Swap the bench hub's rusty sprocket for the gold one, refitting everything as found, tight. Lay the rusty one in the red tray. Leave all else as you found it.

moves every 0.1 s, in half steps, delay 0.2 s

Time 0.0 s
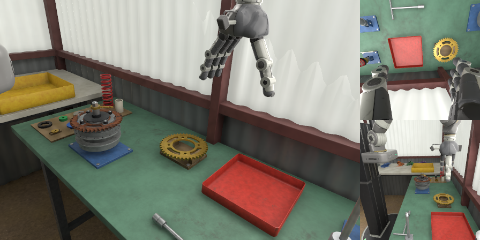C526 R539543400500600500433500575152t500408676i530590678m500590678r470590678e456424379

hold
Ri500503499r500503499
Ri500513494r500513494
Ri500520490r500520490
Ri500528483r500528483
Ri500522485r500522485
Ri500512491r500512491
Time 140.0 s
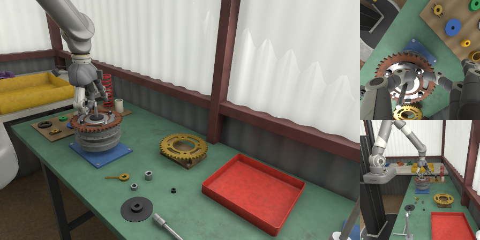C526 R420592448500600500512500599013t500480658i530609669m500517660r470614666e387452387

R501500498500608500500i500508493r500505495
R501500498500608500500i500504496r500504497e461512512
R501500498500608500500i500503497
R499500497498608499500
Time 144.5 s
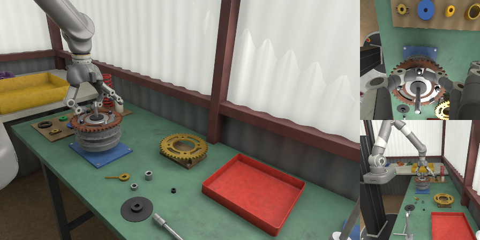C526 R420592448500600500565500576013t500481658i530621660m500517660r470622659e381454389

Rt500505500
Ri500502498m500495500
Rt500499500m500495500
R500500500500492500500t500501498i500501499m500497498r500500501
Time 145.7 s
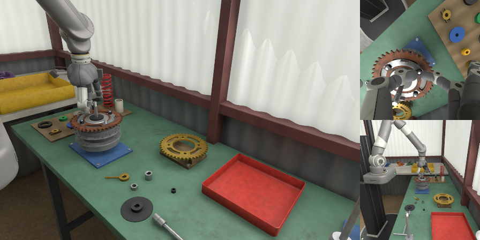C526 R419592448500600500475500597006t500483658i530617664m500513660r470615665e387452386

Rt500507496i500497502r500498501
Ri500497502m500489494r500498501
R500498500t500508496i500495503m500488494r500498501
R500482500m500487493r500494504
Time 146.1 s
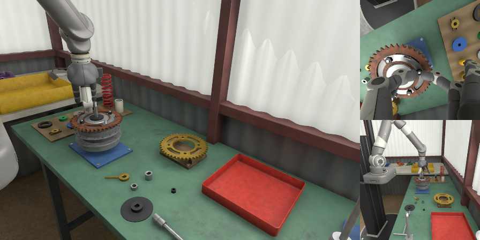C526 R419592448500600500459500591006t500483658i530611668m500513660r470613667e389452386

R500462500502506501500t500509495i500495503r500492505
R505440504502528501500t500510494i500494503m500486492r500492505
R516426509502552501500i500494503r500494503
R538432524502572501500i500494503r500495503
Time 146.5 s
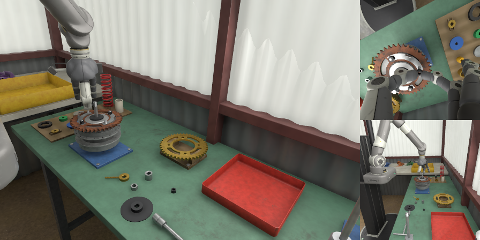C526 R419586448500600501464499593006t500483658i530606671m500512660r470607671e389451382

R558450537504584502500i500494503r500495503
R572484545504578500500i500494503r500495502e495518548
R579512550503570499500
R577530549503564499500
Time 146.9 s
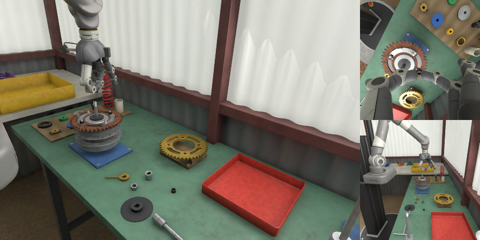C526 R429573454500600503519497598006t500483658i530598675m500512660r470600674e389449378

R576542546503564497500r500497501
R571552542503566497500
R565562542504568495500
R557572536504570495500
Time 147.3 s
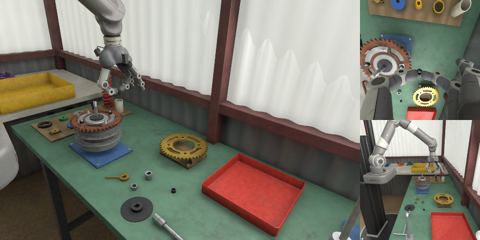C526 R444579463503600504560496580006t500483658i530595676m500512660r470597675e390457396

R546580530504570495500
R538588524504570495500e491578574
R527594518502568494500
R517596511502564494500
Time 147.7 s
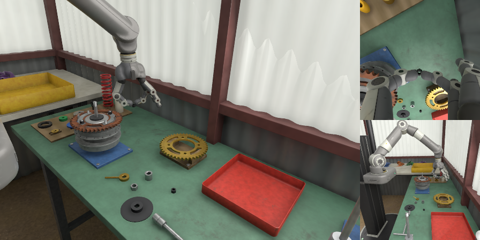C526 R458596472507600502595493531006t500483658i530595676m500512660r470595676e391472414

R510592506502556494500
R504578502502536496500
R500560500501518498500
R501540498
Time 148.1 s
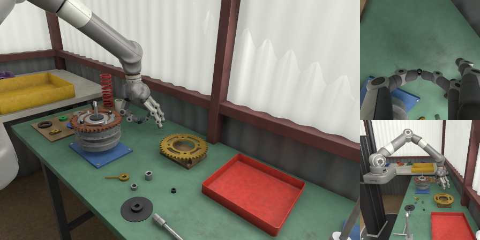C526 R462617475510599498598490486006t500483658i530595676m500512660r470595676e389490428

R501526498
R498512499
hold
hold
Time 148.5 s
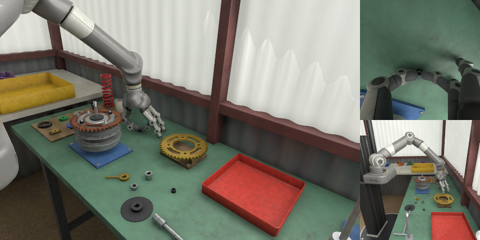C526 R462625475510599498598489481006t500483658i530595676m500512660r470595676e389497432

R500500500
Rt500508495m500489494
Rt500503498m500496498
Rt500499500m500501500
Rt500498500m500502500
Rt500496500m500504500
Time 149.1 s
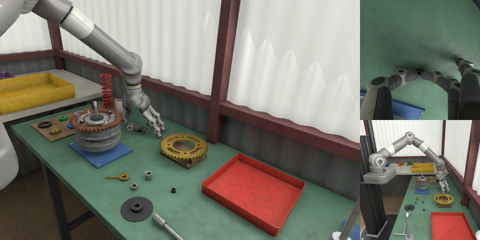C526 R462625475511599498598489481006t500483658i530595676m500512660r470595676e389497432

Rt500495500i500508496m500506500r500509496
Rt500497500i500517491m500505500r500519490
Ri500517490r500520488
Ri500516489r500516489
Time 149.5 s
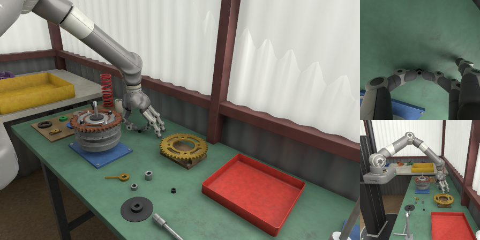C526 R462625475511599498598489481013t500480658i530597676m500516660r470596675e389497432

R500496500i500512491r500512490
R500478500i500511491r500509493
R501456498500504500500r500506495
R499432497501524503500
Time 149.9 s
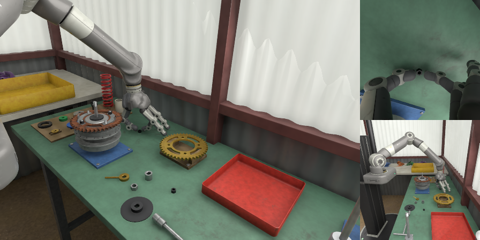C526 R462625475511599498598489481017t500478658i530617663m500519660r470618662e389496431

R495416496501544503500i500502498e472472484
R488408487501556503500e464472483
R480408479502562505500e462468478
R474414468502564505500
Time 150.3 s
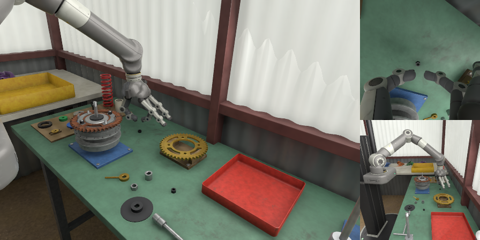C526 R461611474509600497593490464017t500478658i530624657m500519660r470624657e386490428

R467420460500566504500
R457428452501566503500
R452438443503564503500
R446450437503562503500
